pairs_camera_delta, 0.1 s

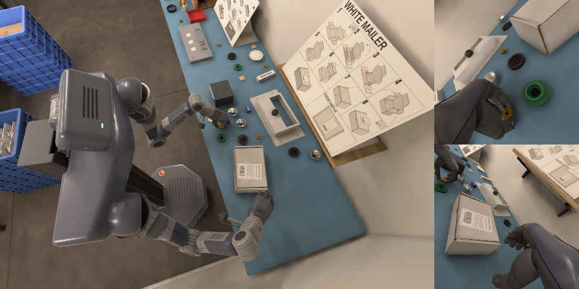R 164 243 831, 16 20 97, 49 -86 10, 62, tips 15 8 125, 21 85 126, 4 85 125, -12 86 121, -28 88 109. L 20 -101 1132, 3 38 93, -100 -2 4, 17, tips 15 -30 124, 21 -61 125, 4 -63 125, -13 -57 122, -27 -58 109. Base. Camera 1824, -2 -38 -93

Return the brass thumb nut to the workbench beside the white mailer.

R: position x=+0 y=+0 z=+0 grip=+1 thumb thumb_x=+0 thumb_y=+0 thumb_z=+0 index index_x=+0 index_y=+0 index_z=+0 middle middle_x=+0 middle_y=+0 middle_z=+0 ring ring_x=+0 ring_y=+0 ring_z=+0 little little_x=+0 little_y=+0 little_z=+0 | L: position x=-1 y=-4 z=-9 grip=-15 thumb thumb_x=+0 thumb_y=-10 thumb_z=-2 index index_x=+0 index_y=+6 index_z=-2 middle middle_x=+0 middle_y=+3 middle_z=-1 ring ring_x=+0 ring_y=+0 ring_z=+0 little little_x=+0 little_y=+0 little_z=+0 | base forward=+0 left=+0 turn_left=+0.0
